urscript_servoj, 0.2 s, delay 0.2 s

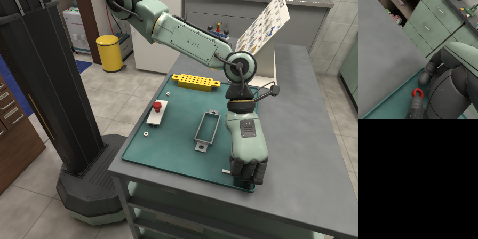R joints 12 41 37 -35 -59 66, 755 -232 887, 0 0 -100, 42 -91 0, 13, tips 22 34 128, 24 79 130, 8 53 90, -13 49 79. Torso joints 794. Camera 704 -603 1370, -24 69 -68, 94 34 1
servoj([0.2072, 0.7144, 0.6417, -0.6042, -1.0235, 1.1596])
rq_move(226)
set_thumb([0.022, 0.034, 0.128])
set_index([0.024, 0.079, 0.130])
set_middle([0.008, 0.053, 0.090])
set_ring([-0.013, 0.049, 0.079])
set_torso([0.794])

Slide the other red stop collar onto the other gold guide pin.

servoj([0.2063, 0.7214, 0.6159, -0.6125, -1.0059, 1.1760])
rq_move(231)
set_thumb([0.023, 0.036, 0.128])
set_index([0.024, 0.076, 0.130])
